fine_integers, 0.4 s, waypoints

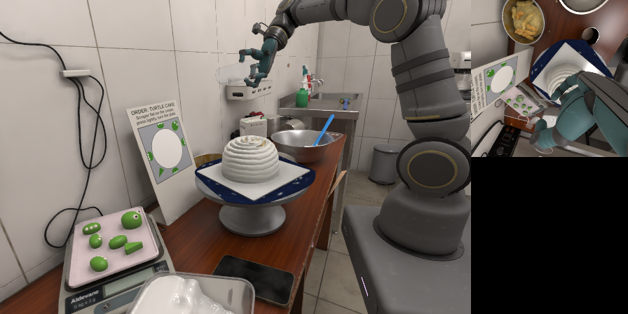R 441 -183 1166, 69 70 -18, -21 -5 -98, 23, tips 14 15 91, 13 64 92, 5 38 52. Base. Camera 324 469 1182, 20 -91 -35, -98 -20 -3
44075,-18347,116649,-16066,7693,-4900,2331,1389,1514,9097,1333,6407,9165,494,3803,5241,0,0,0

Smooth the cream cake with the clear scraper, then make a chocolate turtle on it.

44188,-15505,115602,-13566,16373,-4561,777,1463,2907,8683,1531,5113,8665,493,3806,5315,19,3,6
